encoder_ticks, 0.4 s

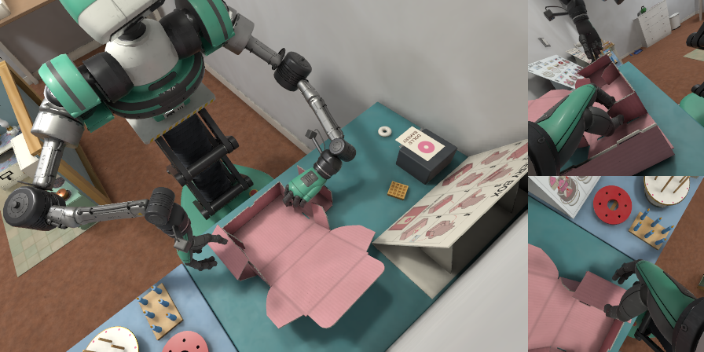R joints 70 52 -68 107 66 -87 147, 519 -160 861, 20 61 -77, 5 -79 -61, 52, tips 15 15 124, 23 81 125, 6 82 125, -10 40 64, -21 39 58. L joints 47 32 -42 70 104 -79 -75, 494 102 772, -17 -33 -93, 0 94 -34, 0, tips 19 -41 122, 27 -53 126, 9 -53 126, -10 -43 56, -22 -42 51. Torso joints 224. Camera 921 -145 1633, -53 23 -82, 60 78 -17
2850,2638,1275,3270,2793,1058,3716,52,15,15,124,23,81,125,6,82,125,-10,40,64,-21,39,58,2584,2413,1570,2846,3230,1149,1194,0,19,-41,122,27,-53,126,9,-53,126,-10,-43,56,-22,-42,51,224

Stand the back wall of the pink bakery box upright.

2949,2462,1180,3229,2665,806,3795,60,15,9,124,23,84,125,6,84,125,-10,40,66,-21,39,59,2579,2405,1569,2831,3231,1153,1180,0,18,-64,112,20,-36,119,5,-38,117,-10,-43,56,-22,-42,51,223
